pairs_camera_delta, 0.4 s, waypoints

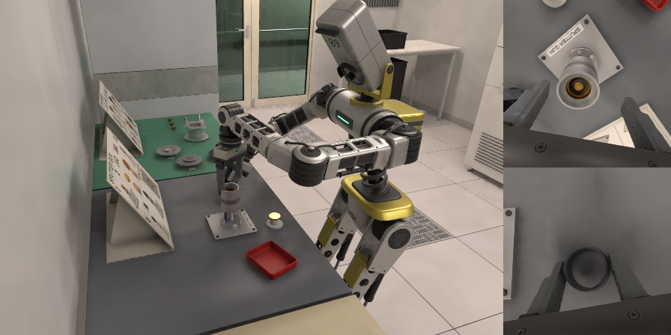R -97 70 1419, -50 86 14, -46 -40 79, 51. L -66 38 1182, -4 89 45, -52 37 -77, 86. Base. Camera 740, 0 -90 -45

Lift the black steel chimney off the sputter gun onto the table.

R: position x=+0 y=+13 z=+9 rotation rx=+0.1 ry=+0.1 rz=+0.0 grip=-10 | L: position x=-5 y=+29 z=+31 rotation rx=+0.0 ry=+0.4 rz=+0.0 grip=-3 | base forward=+0 left=+0 turn_left=+0.0
